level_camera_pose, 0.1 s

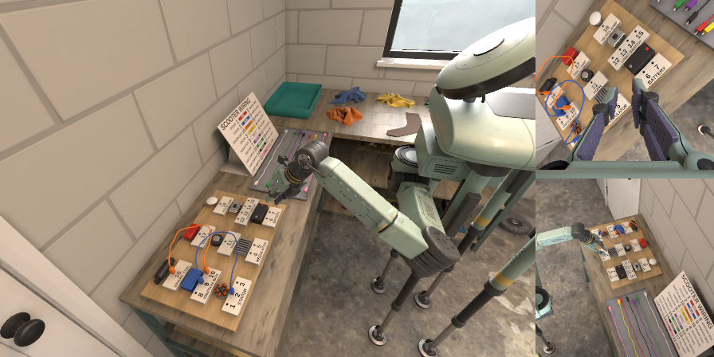R -13 601 612, -45 86 26, 85 32 42, 20. Base. Camera 812, -3 64 76, 100 5 0
R497650403455586526585532542020 B500500500

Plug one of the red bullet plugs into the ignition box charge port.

R500650416464591520591530528020
